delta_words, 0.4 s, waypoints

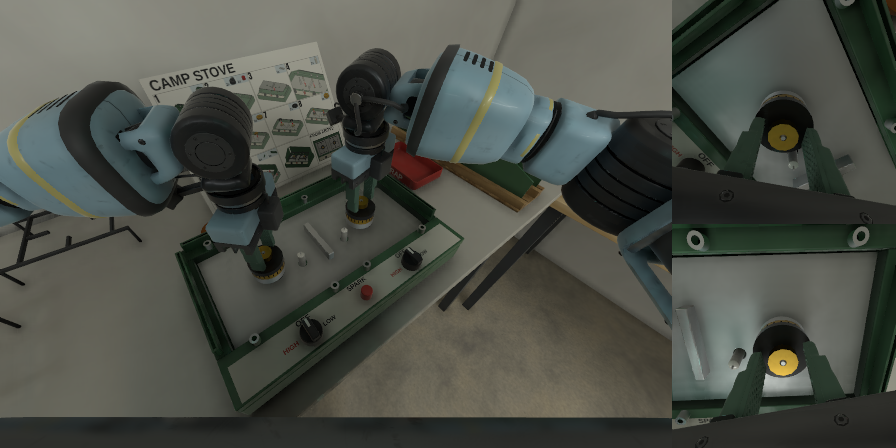R 49 345 364, 2 100 1, 67 -3 74, 38. L -119 346 241, 1 100 0, 15 0 99, 38. Base. Head 0 49. Camera 1319, 0 76 65, 100 0 0

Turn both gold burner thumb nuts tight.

R left 1 down 1 near 1 tipnear 1 ccw 54 tipright 1 L left 1 tipnear 1 ccw 54 B500500500 E501500
